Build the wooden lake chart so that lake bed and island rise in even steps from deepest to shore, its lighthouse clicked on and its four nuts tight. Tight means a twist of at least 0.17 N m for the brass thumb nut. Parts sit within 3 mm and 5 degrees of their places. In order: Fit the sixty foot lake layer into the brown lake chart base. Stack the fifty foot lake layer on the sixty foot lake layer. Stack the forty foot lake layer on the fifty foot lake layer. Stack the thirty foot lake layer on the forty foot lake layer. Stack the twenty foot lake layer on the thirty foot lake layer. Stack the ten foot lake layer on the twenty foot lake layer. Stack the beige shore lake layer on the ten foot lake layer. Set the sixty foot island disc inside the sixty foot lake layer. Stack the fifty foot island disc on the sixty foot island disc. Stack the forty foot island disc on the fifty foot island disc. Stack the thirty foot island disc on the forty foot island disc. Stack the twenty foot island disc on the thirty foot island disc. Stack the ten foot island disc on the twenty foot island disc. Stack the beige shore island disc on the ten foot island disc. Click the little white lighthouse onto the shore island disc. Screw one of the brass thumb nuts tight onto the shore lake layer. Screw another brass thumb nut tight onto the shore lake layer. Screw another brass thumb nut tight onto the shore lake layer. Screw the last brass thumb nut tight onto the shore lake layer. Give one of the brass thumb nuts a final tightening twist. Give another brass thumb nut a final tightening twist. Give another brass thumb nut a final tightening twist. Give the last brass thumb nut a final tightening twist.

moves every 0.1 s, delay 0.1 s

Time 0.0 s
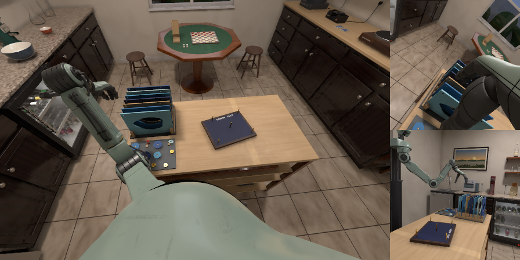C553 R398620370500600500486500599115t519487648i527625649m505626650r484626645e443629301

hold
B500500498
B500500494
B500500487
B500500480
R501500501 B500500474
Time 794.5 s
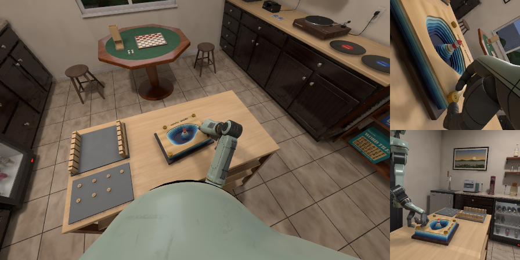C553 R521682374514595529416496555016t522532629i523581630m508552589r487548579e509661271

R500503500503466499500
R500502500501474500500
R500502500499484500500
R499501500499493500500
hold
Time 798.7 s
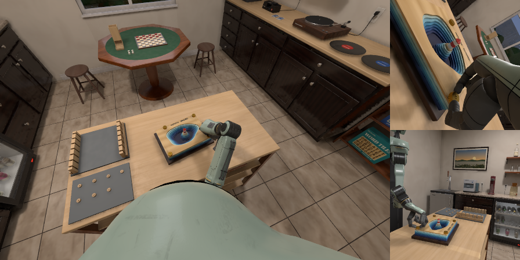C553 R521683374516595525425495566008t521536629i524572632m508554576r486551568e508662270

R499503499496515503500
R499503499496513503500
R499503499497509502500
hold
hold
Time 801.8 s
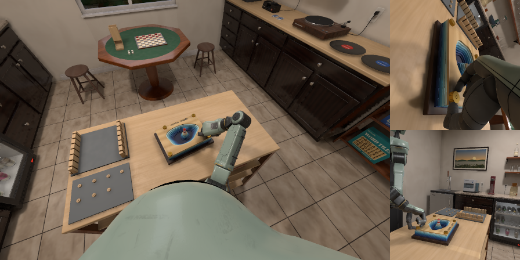C553 R519683374497593536400496500013t522532630i523577631m508553590r487548579e517655284

Ri501494500
Rt501501498i500494499
R500502500499502500500i501494499
R500502500500504500500i500494499
R500502500501508500500t500501500i500499500
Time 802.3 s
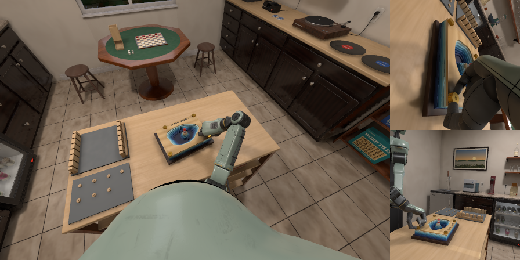C553 R519683374497593536400496502010t522533629i524570631m508553590r487548579e517655284

R501502500501513500500t501510497i501491495m500499497r500501498
R501503500500515500500t502519493i504484490m500499496r500500496
R500502500500515501500t503524489i505478486
R500502500500511501500i505477485m500500496r500500496
R500503500500507500500t503524487i505476484m500500496r500500497
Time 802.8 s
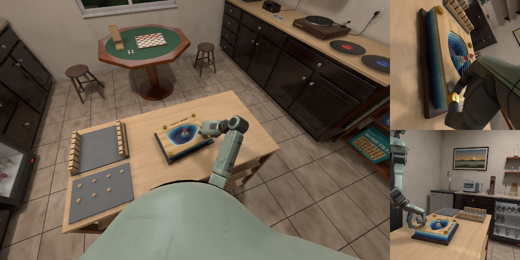C553 R520683374505593537403495525007t521535629i524571632m508552586r487548576e513658278

Rm500500496r500500497
Rm500500496r500501497
hold
R499503500m500500496r500501497
R499503500499501500500
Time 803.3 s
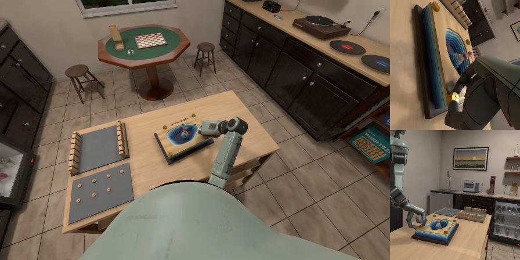C553 R520683374507593536404496529007t522535630i525571632m508552580r486549571e512659276

R499503500499503500500t504523487m500501497r500501497
R499503500499505500500
R499503500499508500500
R499503500499511501500m500501499r500502499
R499503499499509500500
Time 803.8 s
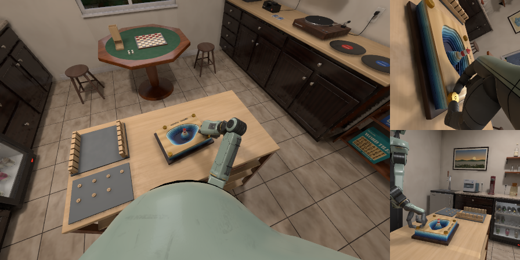C553 R520683374510593534408496538008t522535629i525571632m508553577r486550568e511660275

R499503499499506500500
R499503499499504500500
hold
hold
R499503499499502500500
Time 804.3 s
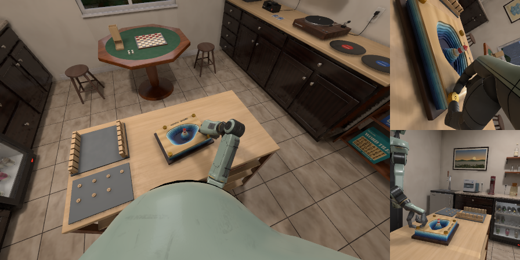C553 R520683374512594533411495546008t522535629i525572632m508554576r486552567e510661273

R499503499498505500500
R499503499498509501500
R499503499498511501500
R499503499498509501500
R499503499498506501500
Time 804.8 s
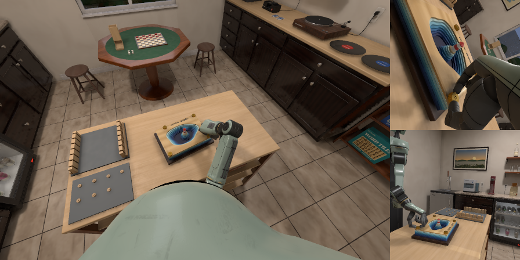C553 R520683374514595529418495557008t521535630i525572632m508554576r486552567e509661271

R499503499498504500500
hold
hold
R499503499499504501500
R499503499498508501500
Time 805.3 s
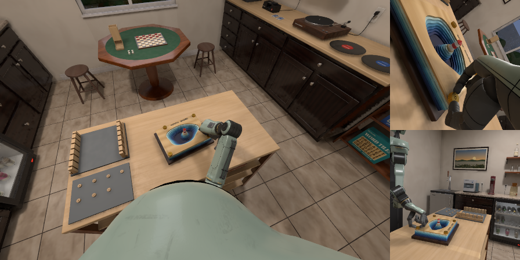C553 R520683374515595527421495561008t521535630i525572632m508554576r486552567e508661271

R499503499497509501500
R499503499497509502500
R499503499498506501500
hold
hold
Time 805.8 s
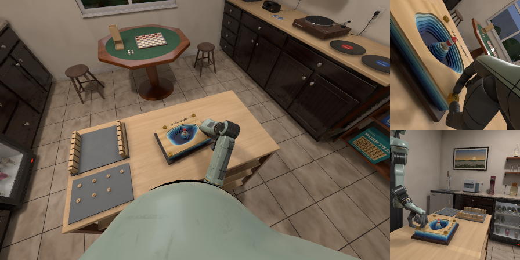C553 R520683374516596522429495571008t520535630i525572632m508554576r486552567e507662270

R499502499t504513494i502487493
R500501500500500500500t501500500i500499500
R500501500500499499500t500499500i500501500
hold
R500500501t500499500
R500500501500499500500t500498500i500501500
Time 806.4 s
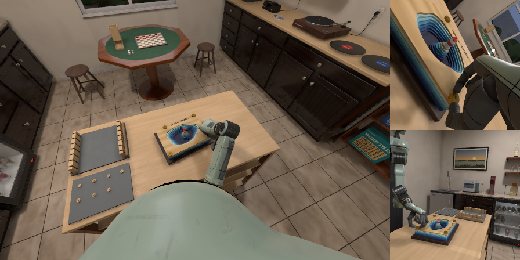C553 R521683374516596523429496570010t519534630i525573632m508554576r486552567e508662270

R500500500501495499500t500495499i499505499m500500501r500500501
R500499500502488498500t502492499i498511498m500499506r500498505
R500499500504477497500t502495499i498508498m500498509r500499506
R500499500506468497500t502500499i499503499m500498509r500499506
R500501500504464498500t501504500m500500507r500499506
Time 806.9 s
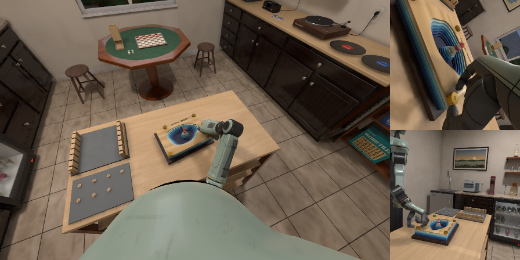C553 R520682374513594531413496548022t521527629i523583630m508552583r486551572e510661272

R501502500502465500500t501504500r500498505
R500502501500472501500i500499500m500500503r500498505
R500502500499481500500
R499501500499491500500t500501500m500500501
R499500500499497500500
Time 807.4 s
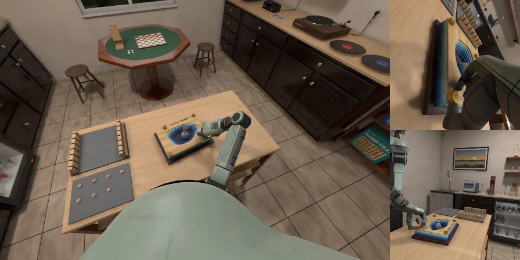C553 R519683374496593536400496499016t522531629i523581630m508552589r487548580e517655285

hold
hold
R501501499500501500500t500501500i500498500
R501501498500502500500t500504500i500495500
hold
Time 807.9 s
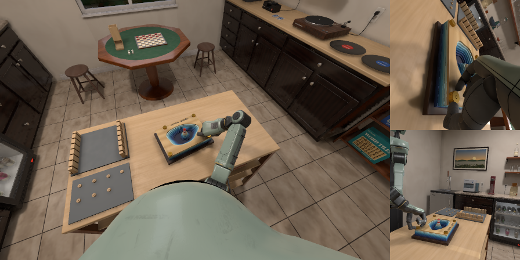C553 R520683374496593536400496499015t522532629i523580630m508552590r487548580e517655285

R500501499500501500500t501504500i501495500
R500501499t500503500i500495500
Ri500495500
Rt500503500i500495500
Rt500504500i501494500
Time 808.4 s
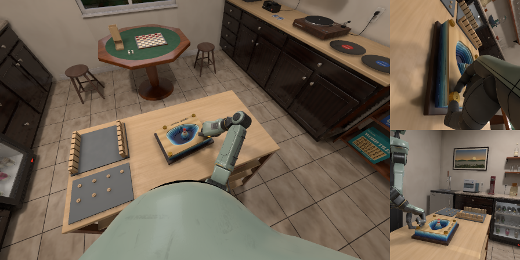C553 R520683373496593536400496500009t522535629i524574631m508553590r487548580e517655284

R500502500500502500500i500499500
R500502500500505500500t500500499i500498499
R500503500501509500500t501509496i502490495m500500498r500500498
R500502501501514500500t503518491i504482490m500499496r500500496
R501502500500516500500t503524488i505477486
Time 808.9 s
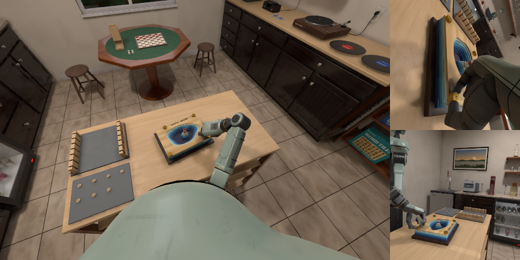C553 R520683374500593537401496510008t522536629i524573631m508553589r487548579e516656282

R501503500500516500500t503524487m500500496r500500496
R500503499500513500500i501477486m500500496r500500497
R500502500499508500500m500500496r500500497
R501502501499504500500m500500496r500501497
hold
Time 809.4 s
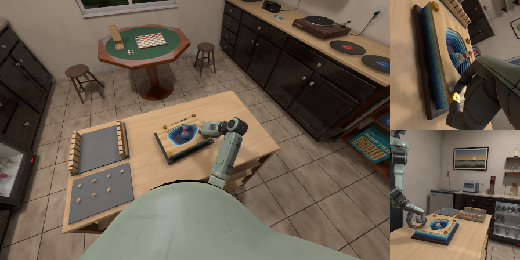C553 R520683373508593535405496532007t519536629i524572631m508552582r487548573e512659275

Rt506524487m500500496r500501497
hold
Rm500500497r500501497
R501502501500503500500
R501502501500507501500m500501498r500501498
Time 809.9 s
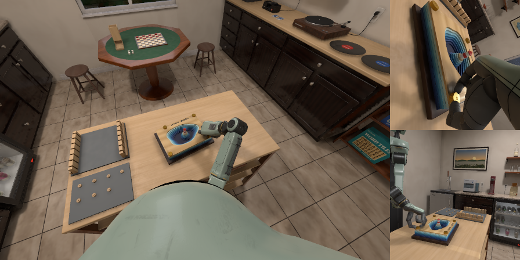C553 R520683373508593535406496533007t519536629i524573631m508552577r487550569e512659275

R500502501499511501500
R500502501498514501500
R501502501498513501500
R501502501498509500500
R501502501499505500500
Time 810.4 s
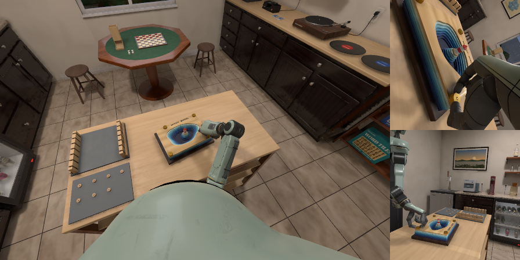C553 R520683373513594531414495551008t518536629i524573631m508553576r486551567e510661272

hold
hold
R501502501499504500500t509525486m500501500r500501500
R500502501498507500500
R500502500498509501500
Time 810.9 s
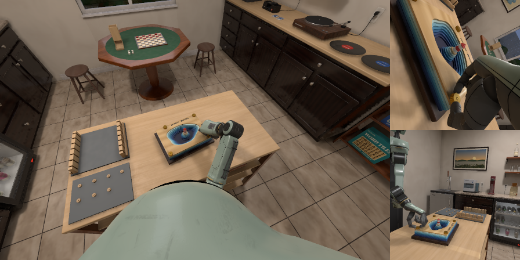C553 R520683374514595529417495555008t517536629i524573631m508554576r486551567e509661271

R500502500498508501500
R500502500499505500500
hold
hold
R501502501498504501500
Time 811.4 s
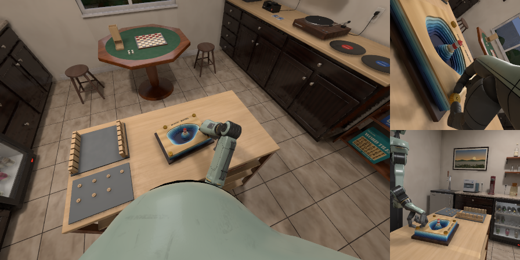C553 R520683373516595527422495562008t517536629i524573631m508554576r486552567e508662270

R501502501498508502500
R500502501498509501500
R500502501498508501500t510525486
R500502500499505501500
hold
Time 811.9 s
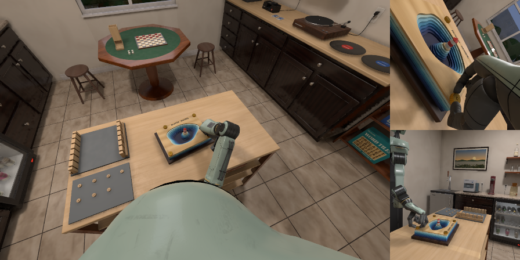C553 R521683373516596522430495571008t517536629i524573631m508554576r486552567e507662269

R500502500499502500500
hold
hold
R501501500500500500500t509519490i503482490
R501501500500499500500t503507497i501494497
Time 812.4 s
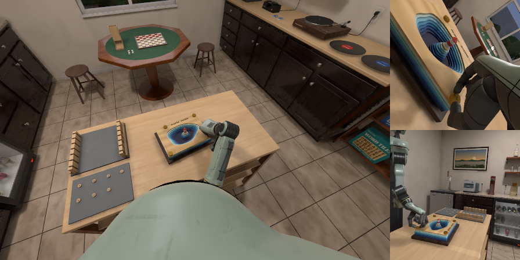C553 R521683373516596522430496572008t517536629i524573631m508554576r486552567e507662269

R502500500t500499500i501500500
Ri500501500
Rt499498500
R501500501500499499500i500501500
R501499501501494499500t500496500i500503500
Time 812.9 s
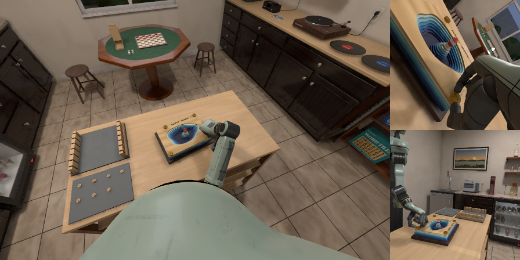C553 R521683373516596522430496571011t517534629i524574632m508554576r486552567e508662269

R501498500503488498500t501494500i499508499m500499504r500499503
R500499499505477497500t503496500i498509499m500499507r500499506
R499499500506467497500t504499499i499504499m500500507r500499506
R500501501504463498500t504502500m500500507r500499507
R500503501502464499500i500498500m500499506r500499506
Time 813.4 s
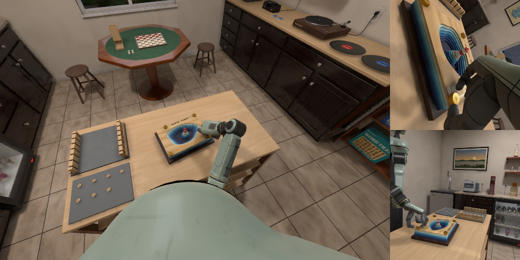C553 R521682374509593535407496537019t521530629i523583630m508553583r487550573e511660273

R500502500500471500500t501502500m500499505r500498505
R500501500499481501500
R499500500499491500500m500500502
R499500500499497500500
hold
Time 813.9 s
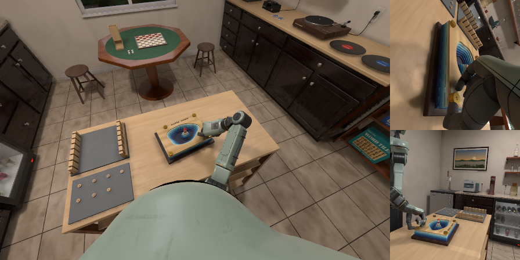C553 R520683374496593536400496499016t522532629i523581631m508552589r487548579e517655284

hold
R501501500500501500500t500503500i500496500
Rt500504500i501495500
R501501500500501500500t500504500i501495500
Rt500503500i501495500
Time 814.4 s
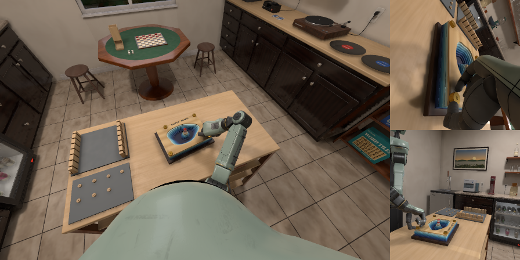C553 R520683374495593536400495499012t522534629i523578631m508552590r487548579e517655285

Ri500495500
Rt500503500i500495500
Rt500503500i501495500
R500502501500501500500t500504500i501494500
R500502501500502500500t500500499i500499499
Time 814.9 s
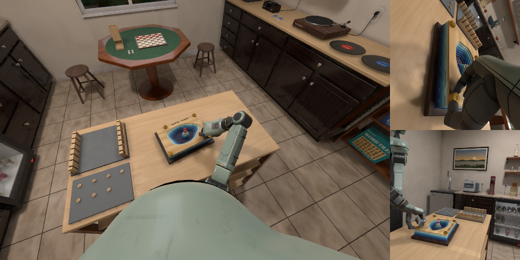C553 R520683374496593536400495500008t523535630i524573631m508553590r487548579e517655285

R500503501500505499500t500509496i501491495m500500498r500500499
R500503501500510500500t502518491i503483490m500499496r500500497
R500501500501514500500t503525488i505477487r500500496
R500501500501516500500m500500496
R501502501500516500500t504524487m500500496r500500497
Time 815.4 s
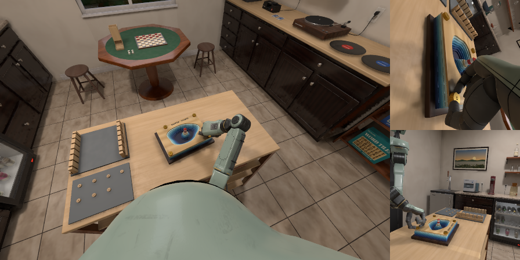C553 R520683374502593537402496517007t521536629i524572631m508552586r487548576e515657280

R501502501499512500500t505525487m500500496r500500497
R501502501499508500500m500500496r500500497
R502502501500505501500m500500496r500501497
Rt506525486i505477486m500500496r500501497
R502502501500501500500
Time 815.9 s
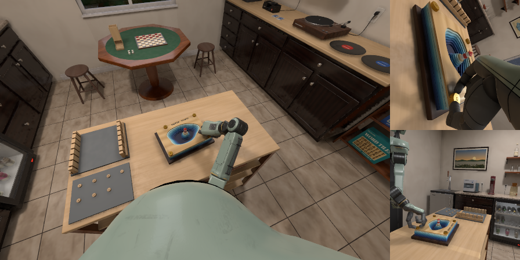C553 R520683374508593536406495532007t519536630i524572631m508552580r487549571e512659275

Rm500501497r500501497
hold
R502502501500503500500
R502502501499505500500m500501499r500502499
R502502501499509501500
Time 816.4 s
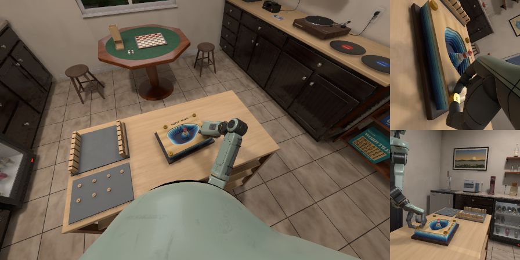C553 R521683374509593535406496535008t519536630i524572631m508553576r487550568e512660275

R502502502499511501500
R502502502498510500500
R502502502499507500500
R502502502500504500500
hold
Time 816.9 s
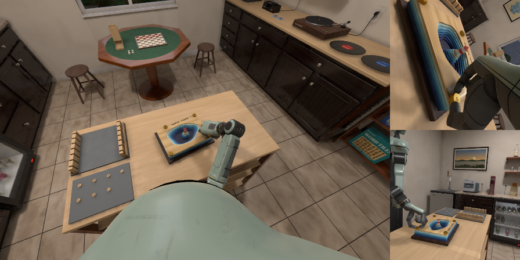C553 R521683374512594532412495547008t518536630i524572631m508554576r487552567e510661273

R502502502499502500500
hold
hold
R502502502500503499500
R502502502499506500500
